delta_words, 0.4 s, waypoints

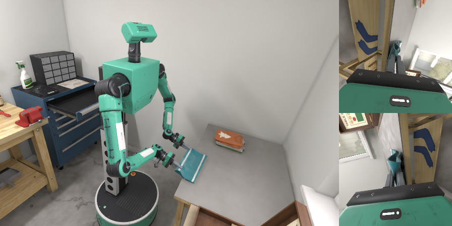R 165 896 905, 87 32 -38, -29 95 13, 8. L 248 898 1121, 86 33 -39, 30 -95 -13, 5. Base. Camera 1740, 5 47 88, 99 -10 0

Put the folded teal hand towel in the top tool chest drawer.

R right 84 up 122 near 38 tipnear 6 tipright 12 close 8 L right 92 up 125 near 41 tipnear 5 tipright 12 close 5 B500500500
